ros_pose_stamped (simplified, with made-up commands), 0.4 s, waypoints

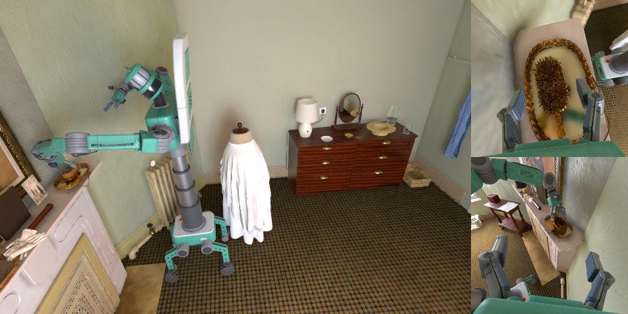R 414 -168 703, 43 78 -45, 78 -58 -25, 116. L 653 128 472, 0 -53 -85, -100 0 0, 85. Base. Camera -310 1522 1236, -4 -86 -51, -99 9 -8
right_pose: {position: {x: 0.4141, y: -0.1675, z: 0.7026}, orientation: {x: -0.789, y: -0.323, z: -0.408, w: 0.326}}
right_gripper: {position: 0.1160}
left_pose: {position: {x: 0.6531, y: 0.1279, z: 0.4722}, orientation: {x: 0.679, y: -0.681, z: 0.195, w: 0.194}}
left_gripper: {position: 0.0850}
base: {forward: 0.0000, left: 0.0000, turn_left: 0.000}

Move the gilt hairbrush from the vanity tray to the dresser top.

right_pose: {position: {x: 0.4143, y: -0.1678, z: 0.7025}, orientation: {x: -0.789, y: -0.323, z: -0.409, w: 0.325}}
left_pose: {position: {x: 0.6520, y: 0.1174, z: 0.4191}, orientation: {x: 0.676, y: -0.684, z: 0.193, w: 0.195}}
left_gripper: {position: 0.0800}
